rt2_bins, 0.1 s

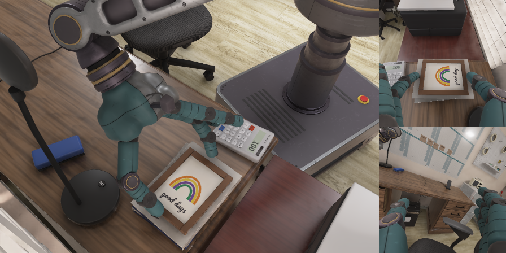R 374 -518 203, 100 2 -7, 5 -91 41, 202, tips 0 -119 232, 37 116 235, 0 116 235, -37 116 235. L 792 258 89, -20 63 -75, 95 30 0, 146, tips 0 89 232, 37 -163 208, 0 -86 235, -37 -163 208. Camera 962 538 715, -32 -49 -81, -84 54 1

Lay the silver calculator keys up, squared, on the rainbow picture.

0 128 128 128 128 128 128 0 128 128 128 128 128 128 128 128 128 128 128 128 128 128 137 128 128 128 70 128 128 128 128 128 128 128 128 128 128 128 128
